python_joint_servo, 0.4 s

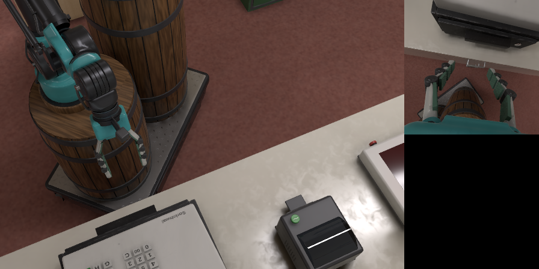R joints -57 -12 112 -7 65 -164, 492 347 144, 32 29 -90, 68 -73 1, 80. Camera 881 722 1226, -44 -18 -88, -37 93 -1
arm.servo_j([-1.001, -0.211, 1.961, -0.122, 1.142, -2.867])
arm.gripper.move(0.080)

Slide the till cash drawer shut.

finish()
